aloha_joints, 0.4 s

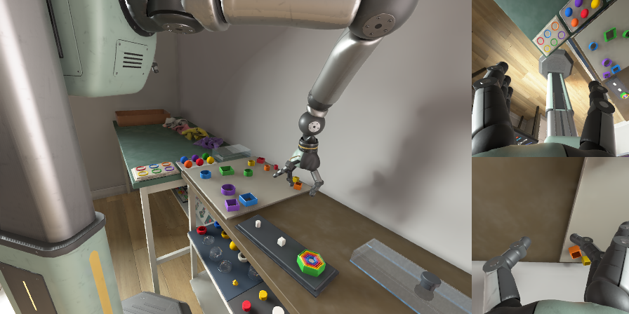R joints 84 94 -121 106 -49 -12 43, 328 -546 73, 9 -3 -100, 57 82 3, 65, tips 0 -42 144, 23 103 129, 0 41 147, -23 102 129. L joints 140 31 -111 127 -69 37 -85, 395 115 441, 0 0 -100, 0 -100 0, 126, tips 0 76 145, 23 -74 147, 0 -74 147, -23 -74 147. Torso joints 852. Camera -372 -467 435, 91 21 -36, 24 -97 4
[2.439, 0.538, -1.944, 2.211, -1.201, 0.647, -1.485, 1.00, 0.000, 0.076, 0.145, 0.023, -0.074, 0.147, 0.000, -0.074, 0.147, -0.023, -0.074, 0.147, 1.469, 1.636, -2.111, 1.853, -0.853, -0.204, 0.751, 0.52, 0.000, -0.042, 0.144, 0.023, 0.103, 0.129, 0.000, 0.041, 0.147, -0.023, 0.102, 0.129, 0.852]

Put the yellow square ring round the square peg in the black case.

[2.439, 0.539, -1.943, 2.214, -1.200, 0.646, -1.484, 1.00, 0.000, 0.076, 0.145, 0.023, -0.074, 0.147, 0.000, -0.074, 0.147, -0.023, -0.074, 0.147, 1.536, 1.374, -2.160, 1.651, -0.831, -0.123, 0.847, 0.52, 0.000, -0.042, 0.144, 0.023, 0.103, 0.129, 0.000, 0.041, 0.147, -0.023, 0.102, 0.129, 0.852]
